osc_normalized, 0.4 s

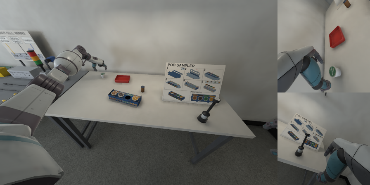R 635 -339 167, 34 17 -92, 91 19 37, 49, tips 22 11 153, 22 105 155, 9 54 93. L 816 845 102, 30 31 -90, -76 65 -3, 49, tips 21 -10 153, 22 -106 155, 9 -54 93. Base. Head 30 40. Camera 227 42 545, 66 38 -64, 50 -87 0

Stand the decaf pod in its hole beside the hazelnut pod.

[0.000, 0.000, 0.000, 0.000, 0.000, 0.000, 0.18, 0.000, 0.000, 0.000, 0.000, 0.000, 0.000, 0.000, 0.000, 0.000, 0.026, -0.026, -0.145, 0.001, 0.006, -0.006, 0.17, 0.000, 0.000, 0.000, 0.000, 0.000, 0.000, 0.000, 0.000, 0.000, 0.000, 0.000, 0.000, 0.000, 0.000]
